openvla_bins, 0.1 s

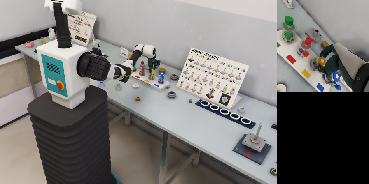R 100 -169 1937, -2 83 55, 42 -49 76, 35, tips 14 20 124, 24 69 126, 6 70 125, -10 41 61, -21 39 56. Base. Camera 1017, 2 -84 -55

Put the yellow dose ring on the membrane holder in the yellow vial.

129 122 123 128 128 128 148 129 128 128 128 129 129 128 130 129 128 128 129 128 128 129 128 128 128
